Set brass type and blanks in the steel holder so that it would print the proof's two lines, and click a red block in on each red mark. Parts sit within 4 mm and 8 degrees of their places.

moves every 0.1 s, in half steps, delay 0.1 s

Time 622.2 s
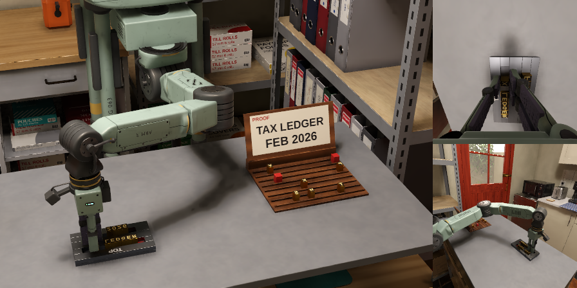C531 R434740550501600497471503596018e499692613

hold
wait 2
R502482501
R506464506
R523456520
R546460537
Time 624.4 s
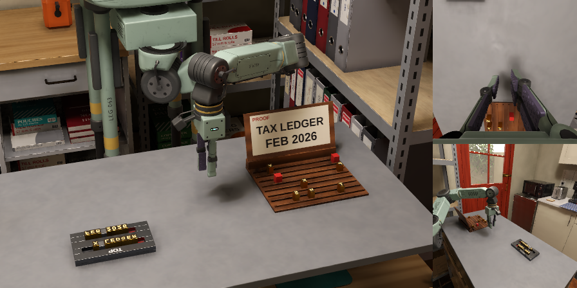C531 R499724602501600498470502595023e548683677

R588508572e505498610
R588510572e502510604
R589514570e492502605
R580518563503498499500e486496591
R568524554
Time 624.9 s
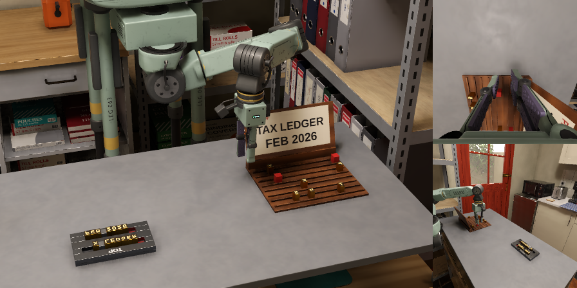C531 R523726621499600499470501595023e550685706

R549530539
R530534521
R511528509
R502522501
R500512500
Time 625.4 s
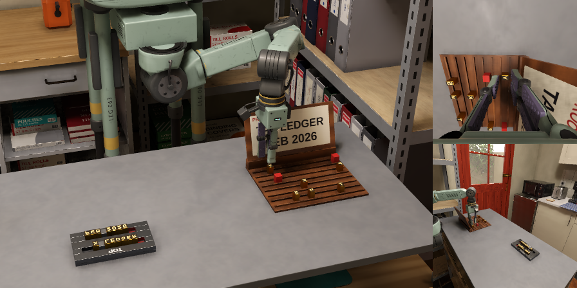C531 R534734630499600500469500595023e548690718

hold
R500500500
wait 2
R500502500
R500506500
R499510502
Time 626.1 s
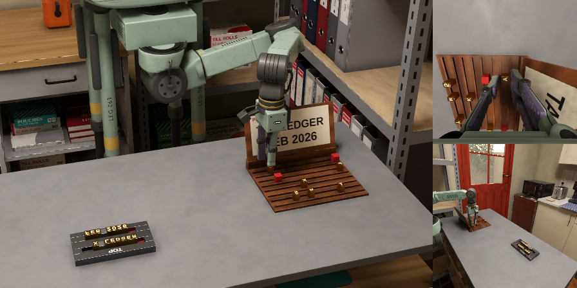C531 R534736630500600500469500595023e549690718

R499512502
R500510500
R500510500
R500510500
R500510500
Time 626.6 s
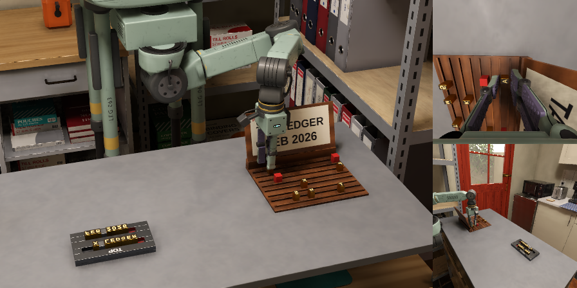C531 R534738631500600500469500595023e549692718

R500510500
R500508500
hold
hold
R500500500500500500489
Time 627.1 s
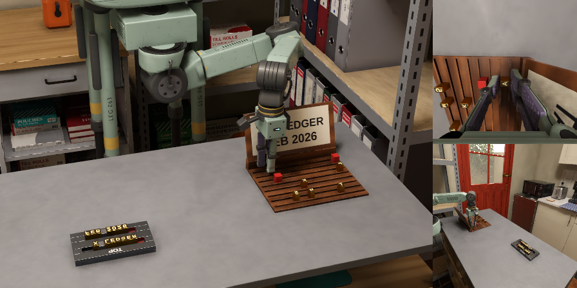C531 R534740631500600500469500595023e549693719

hold
hold
hold
hold
hold
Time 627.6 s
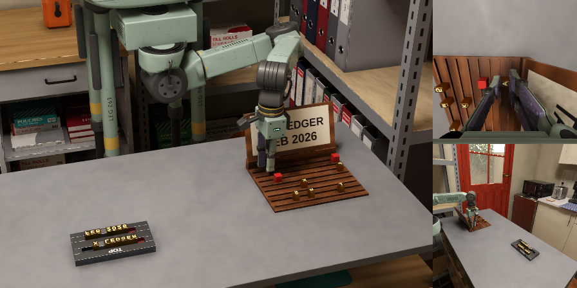C531 R534740631500600500469500595016e549693719

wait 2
R500482500
R498462499
R492448493
R483448486
R460456469
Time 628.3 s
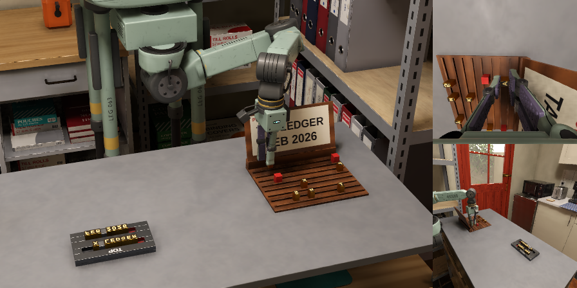C531 R533734630500600500469500595016e548690718

R439466450
R422474438500502500500
R417480436
R415486435
R413488431
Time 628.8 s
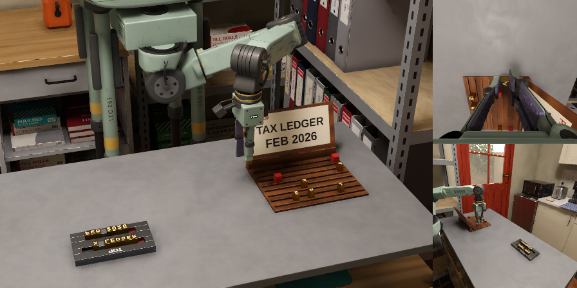C531 R519725619500600500470500595016e549680700

R414490432
R413492434e480486400
R413494431e479504390
R414496432e471502395
R413498431
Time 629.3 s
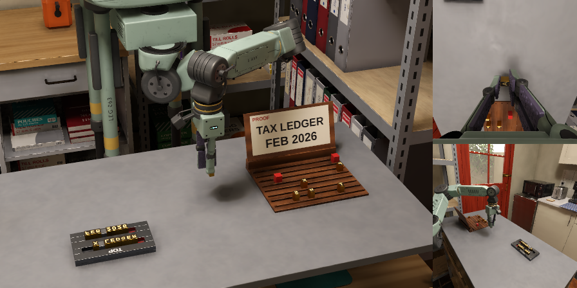C531 R496722601500600501470499595016e544675673

R413498431
R414500432497502501500e452514400
R413502431e448524400
R413504431e440514407
R414504432
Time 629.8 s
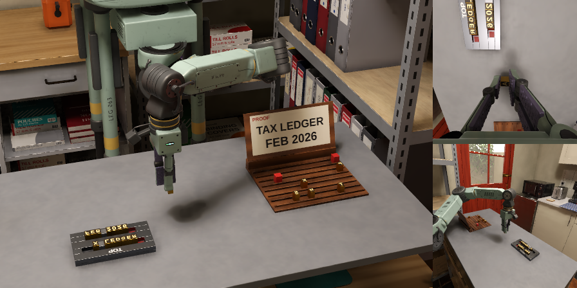C531 R470722580500600500470499596016e531676645

R413506431
R413510431
R414512432
R418514434
R423518437
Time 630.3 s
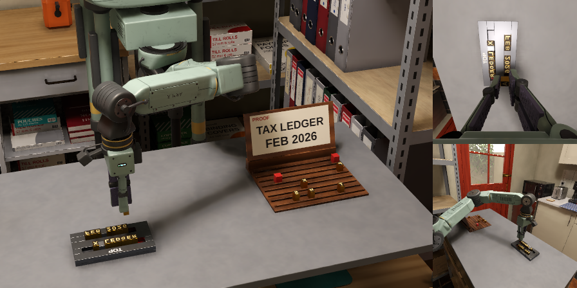C531 R447724562500600501470499596016e511677625

R434522445498502499500
R452526459
R469526474
R485524485499500502500
R497518494
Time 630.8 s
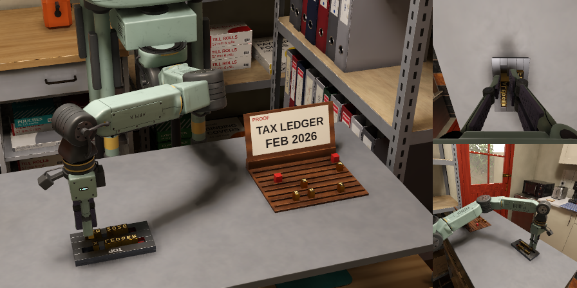C531 R432729550500600500471500596016e493681614

R501512498
hold
hold
hold
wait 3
R500500500498500499500
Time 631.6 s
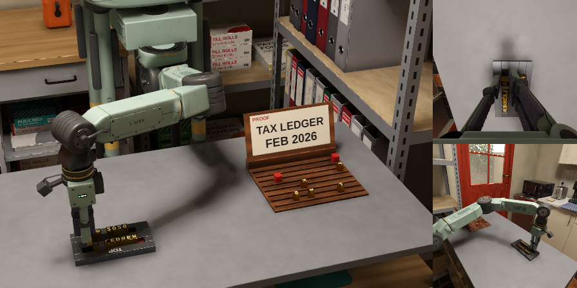C531 R431733549500600500471500596016e493683613

R501504503496500500500
R500508504494500499500
R501510503494500499500
R500510500495500497500
R499510502495500497500
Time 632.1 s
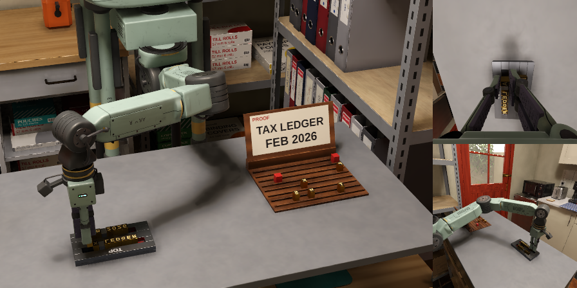C531 R431735550501600496471504596016e495682614

R499510502
R499508502497500501500
R500510500
R500510500
R500510500
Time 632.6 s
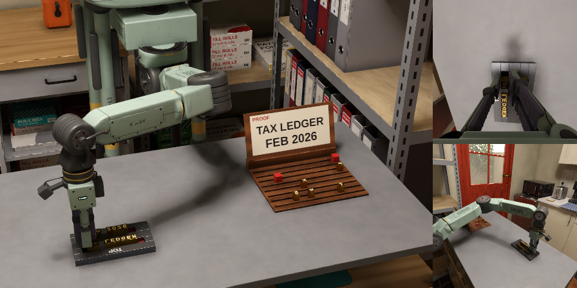C531 R431737550501600493471507596016e497683614

R501510498504500500500
R501510498
R501508498503500502500
R502504501503500502500
R502502501
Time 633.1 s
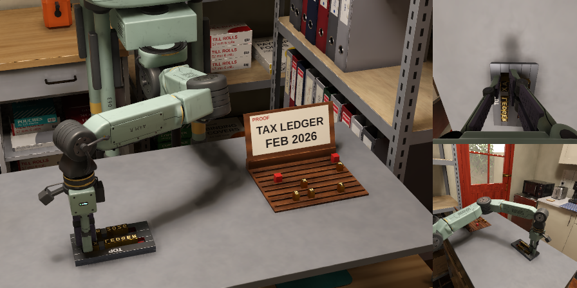C531 R431739550501600496471504596016e496685614

hold
hold
R500502500500500500510
R500502500500500500507
R500500500
hold
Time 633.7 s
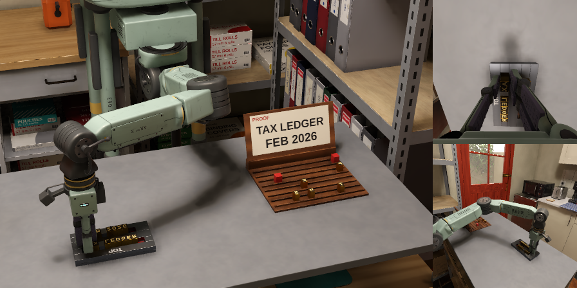C531 R431740550500600497471503596021e496685614

hold
hold
R500480500
R505460503500494500500
R522444510500482500500
R545440518500470500500
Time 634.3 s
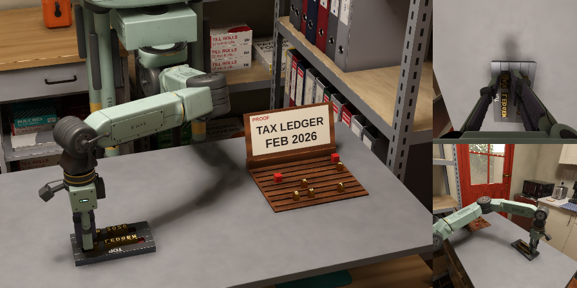C531 R431736550500600497470503595023e496683614

R570446527499460502500
R588456535501452503500
R601468540502446501500
R603476541502444501500e577498554
R605482542502440501500e576508556
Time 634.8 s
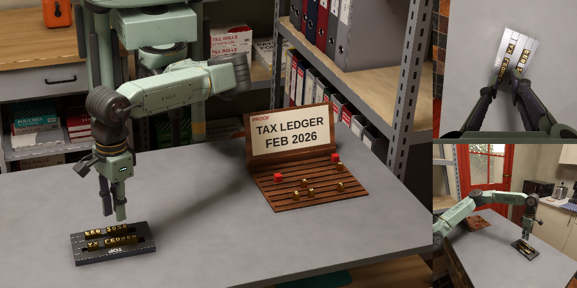C531 R450723557500600496437503577023e510674626

R605486542501438503500
R605488542502436501500
R605490542502434501500
R603496541503432502500e553502569
R603498541503432502500e554518564
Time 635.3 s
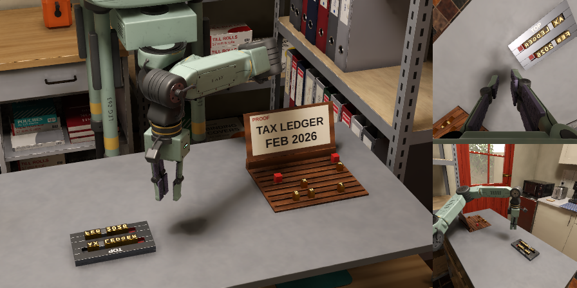C531 R478719569501600497405501530023e529673644

R605500542502430501500e549512568
R605500542502430501500
R605500542502428501500
R605502542502430501500
R603506541500430500500
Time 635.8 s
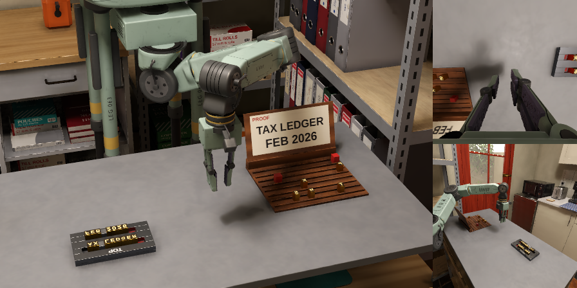C531 R505719580500600498406499466023e540674663

R603506541500430500500
R606508543502430501500
R603508541502434501500e520524550
R605510542503434499500e520530546
R603514541503436499500
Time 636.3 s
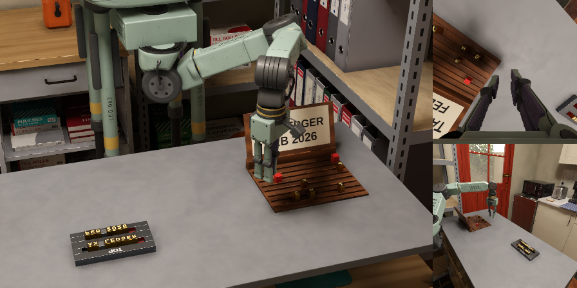C531 R533720591500600499445499416023e546675680

R605514542501438498500
R600516542500442500500
R603518541500444500500
R601522540500448500500
R592526537501456498500
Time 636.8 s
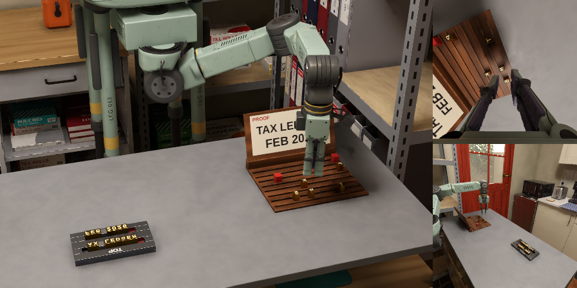C531 R558724602500600499493499400023e548677691

R580532533501462498500
R555532521501474498500
R533534514501482498500
R513530505
R502522501500498500500
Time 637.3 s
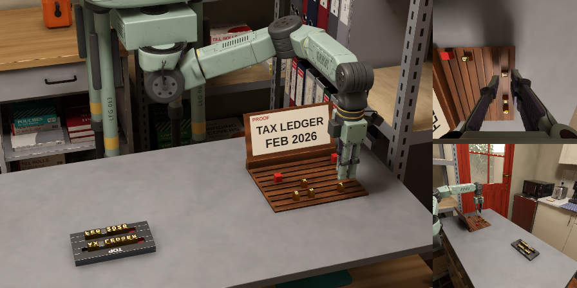C531 R579732610500600500529500404023e549681695

R498510499
hold
hold
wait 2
R500502500
R500506500
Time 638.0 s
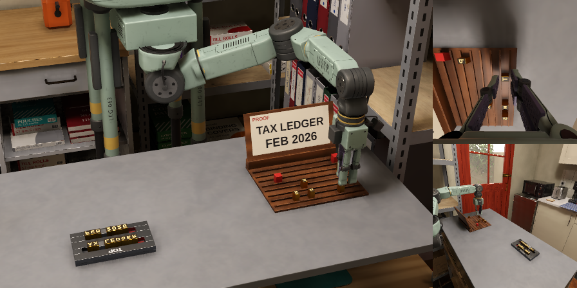C531 R579735610500600500530500405023e550682695

R500510500
R500512500
R500512500
R500510500
R500510500
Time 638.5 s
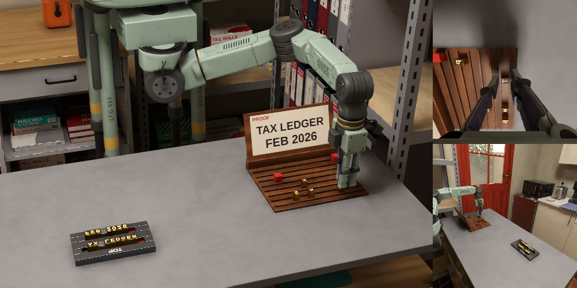C531 R579738610500600500530500405023e550683695

R500510500
R500510500
R500506500
R500504500
hold
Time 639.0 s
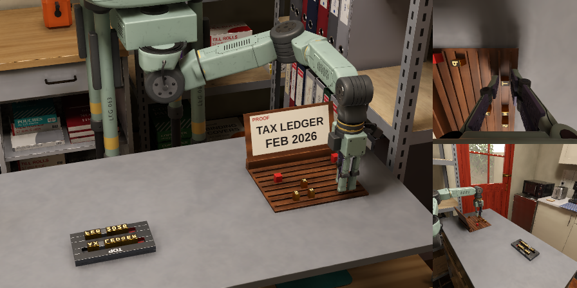C531 R579740610500600500530500405023e550684696

R500500500500500500489
R500500500
hold
hold
hold
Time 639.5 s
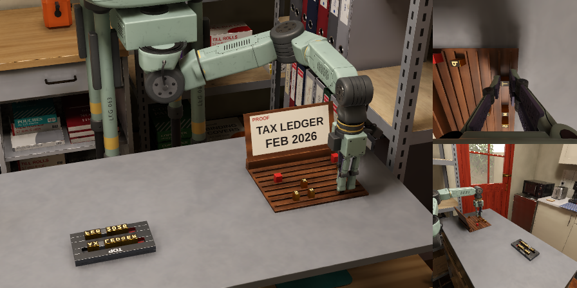C531 R579740610500600500530500405017e550684696

hold
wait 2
R500482500
R498460499
R493440496500508500500
R482432492500516500500
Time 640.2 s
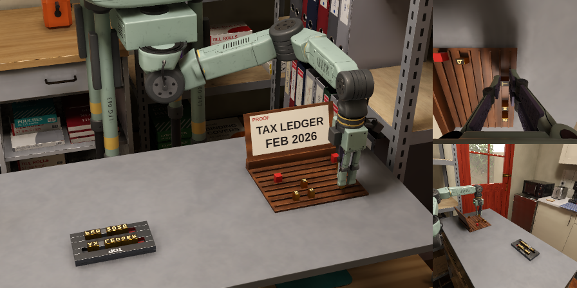C531 R579735610500600500529500404016e550683695

R455436482500528500500
R429446472500538500500
R410458464500546500500
R403468460500550500500e495492472
R403478460500554500500
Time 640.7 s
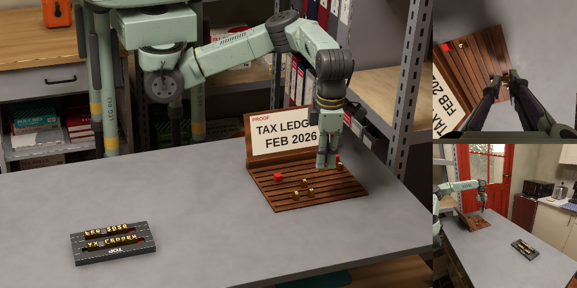C531 R563721604501600500497500400016e547676692

R405484461502554501500
R408488463501552503500
R414492466499550502500
R416494465499552502500
R416494465500552500500
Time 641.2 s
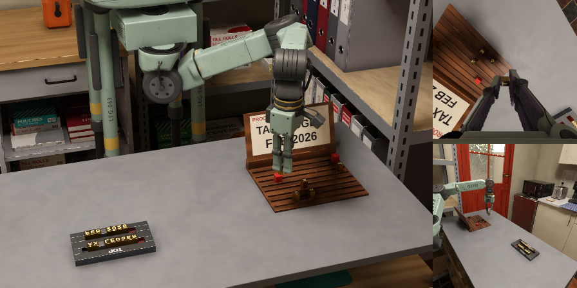C531 R538717594500600500451500413016e546675683

R418496466500552500500
R417498468500554500500
R419500469499554502500
R422500468500550500500
R420502467500552500500
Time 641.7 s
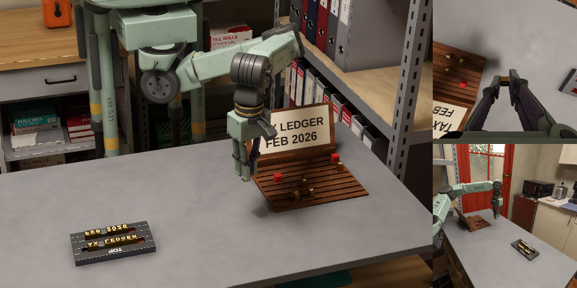C531 R516716585500600500415500447016e543675670

R420502467500552500500
R423502469499552502500
R422502468499552502500
R420504467499552502500
R422506468500552500500
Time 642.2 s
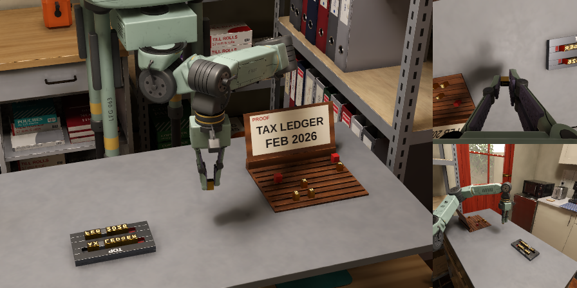C531 R495717576500600500400500492016e538677655

R420506467500552500500
R420506467500552500500
R418508466500552500500
R418510466499552502500
R415512467499552502500
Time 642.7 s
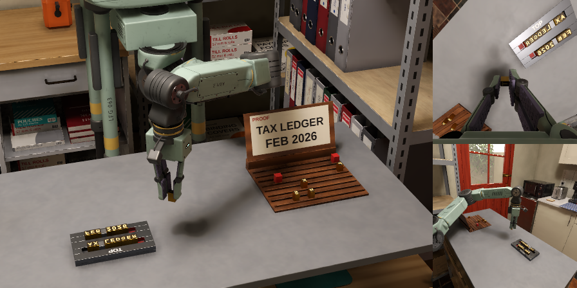C531 R474719567500600501408500540016e527679638

R414512466497552501500
R408512463498554499500
R408514463500552500500
R405520461500550500500
R405522461499548502500
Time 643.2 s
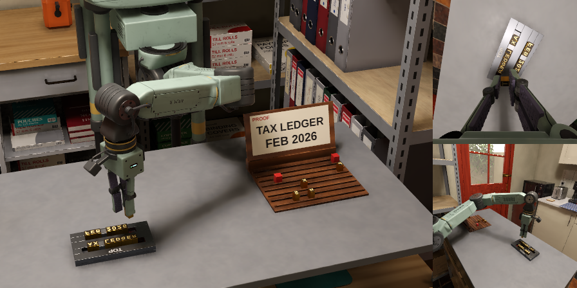C531 R450722557500600501438500578016e511682623

R410526464497544501500
R419528469497538501500
R440528476499528502500
R461526483499518502500
R483522490497510501500
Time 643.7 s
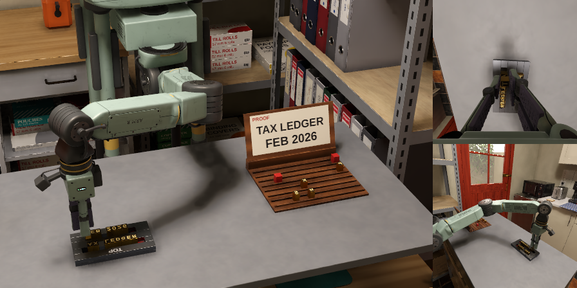C531 R429730549500600501468499595016e492687612

R492518498500506500500
R499512502500502500500
hold
hold
hold
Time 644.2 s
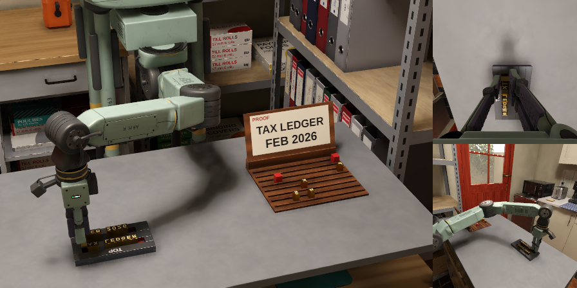C531 R428733548500600500471500596016e491689611

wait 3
R500502500
R500504500497500498500
R500508500494500499500
R499508502494500499500
R499510502494500499500
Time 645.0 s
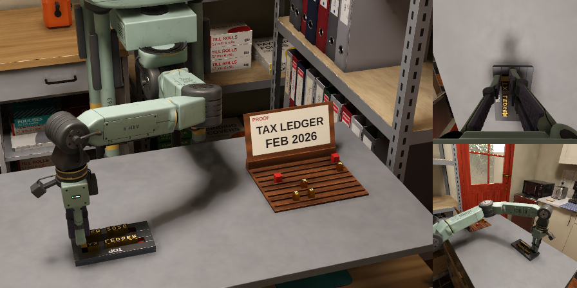C531 R428734548501600497471503596016e492689611

R499510502495500497500
R502510501497500498500
R502508501
R502510501
R502510501
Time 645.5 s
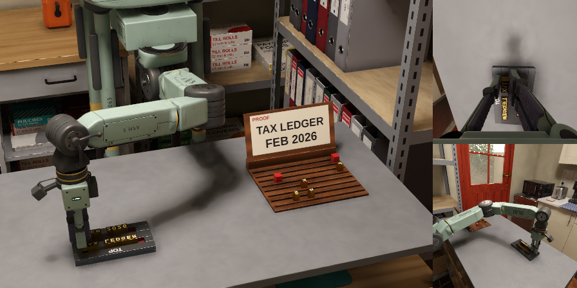C531 R428736549502600494471507596016e494689611

R500510500
R500510500502500501500
R498510499503500502500
R499508497505500503500
hold
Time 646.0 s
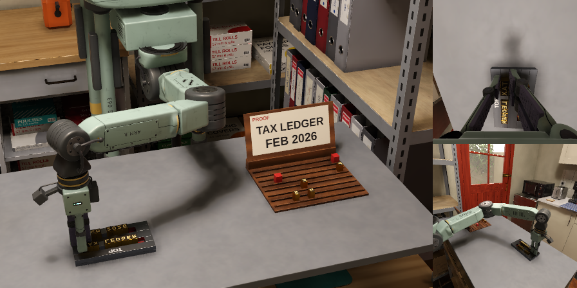C531 R428739549501600495471505596016e494691611

R500502500
hold
hold
R500502500500500500510
R500502500500500500507
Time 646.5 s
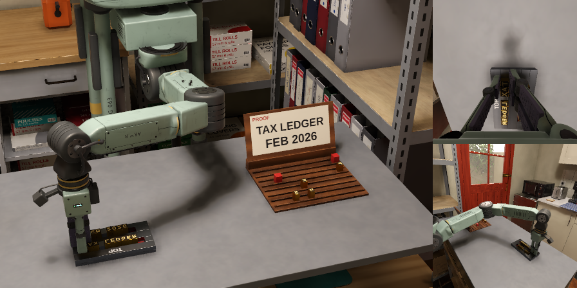C531 R428740549501600496471504596016e494692611

hold
hold
hold
hold
R502482501500498500500
R505464503500496500500
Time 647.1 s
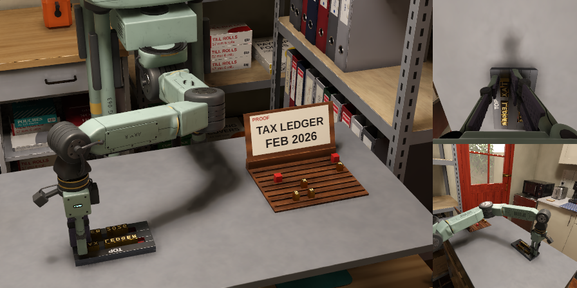C531 R428740549501600496471504596023e494692611

R525456516500490500500e521484512
R547460531500484500500
R569468545502478501500
R584472556502472501500
R592478560502468501500
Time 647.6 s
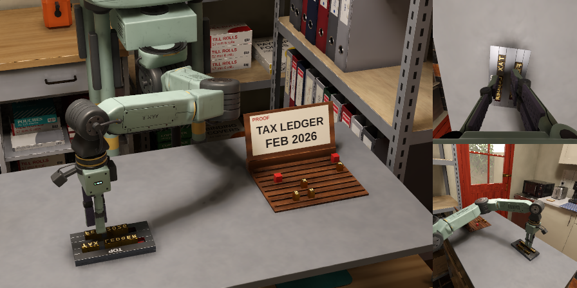C531 R439730556501600496458504591023e503687616

R594482561502464501500
R594486561502462501500
R592490560502462501500
R591492559503460502500
R589492558503460502500
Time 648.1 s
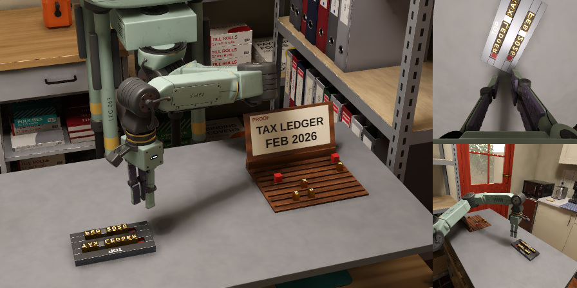C531 R464726572501600497431503572023e525684633

R585494557502462501500e558504573
R586496555502462501500
R585498554503462502500
R586498555504460500500
R585498557503460499500
